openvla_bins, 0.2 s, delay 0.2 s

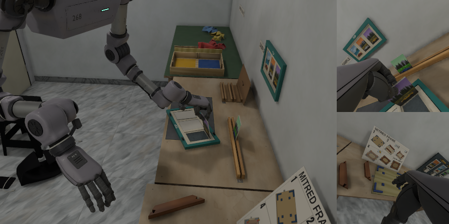R -202 212 753, 0 85 53, 86 27 -44, 96, tips 15 -12 123, 26 105 124, 5 106 125, -16 106 122, -40 102 103. L 174 29 1346, 26 77 58, -95 33 0, 0, tips 15 -40 124, 21 -54 125, 5 -53 125, -12 -43 56, -28 -40 51. Base. Camera 849, 0 -85 -53

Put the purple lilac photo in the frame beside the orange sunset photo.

128 128 128 128 128 128 255 128 128 128 128 128 128 128 128 128 128 128 128 128 128 128 128 128 129 127 128 128 0 128 131 130 128 128 128 128 128 129 128 128 128 128 128 128 128 128 128
